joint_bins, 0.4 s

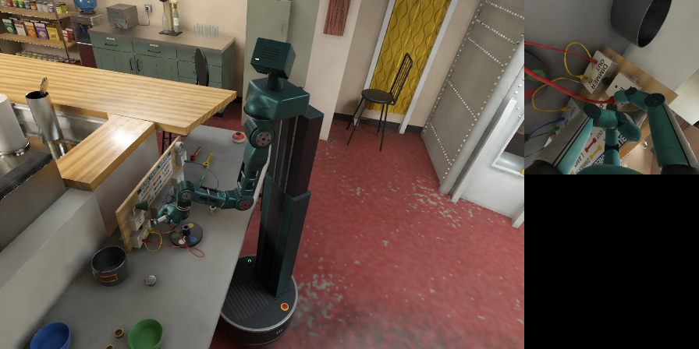R joints 16 3 116 -4 -109 23, 470 -165 194, 59 -49 -64, 48 -42 77, 20, tips 0 29 104, 11 7 148, -12 7 147. Torso joints 754. Base. Camera 734 875 1269, -49 -62 -61, -82 57 8

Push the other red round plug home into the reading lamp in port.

132 137 114 127 129 138 10 128 128 128 128 128 128 128 128 128 128 128 128 128
